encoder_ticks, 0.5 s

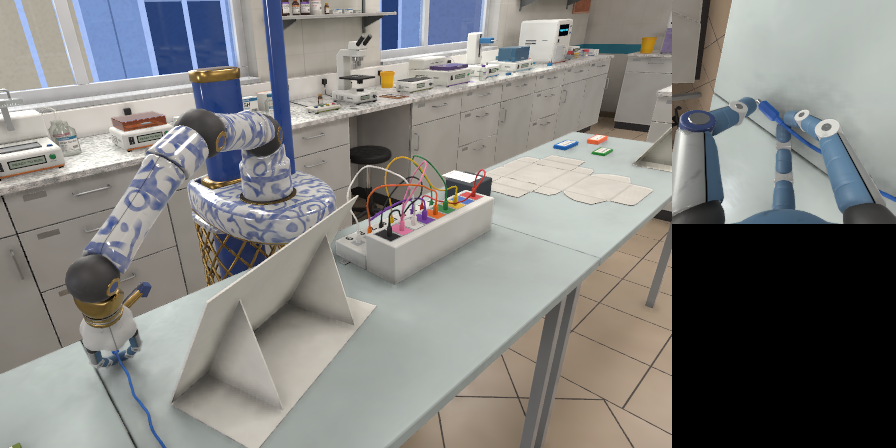R joints 49 70 -19 58 -3 69 -53, 276 -504 21, -43 4 -90, 90 -6 -43, 24, tips 0 -43 147, 7 4 147, -8 4 147. Torso joints 583. Base. Camera 1071 -592 593, -70 58 -42, 65 76 -4
2605,2844,1835,2708,2017,2834,1449,24,0,-43,147,7,4,147,-8,4,147,583,0,0,2048

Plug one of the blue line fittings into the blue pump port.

2615,3132,1757,2174,1943,3249,1471,24,0,-43,147,6,4,146,-7,4,147,581,0,0,2048
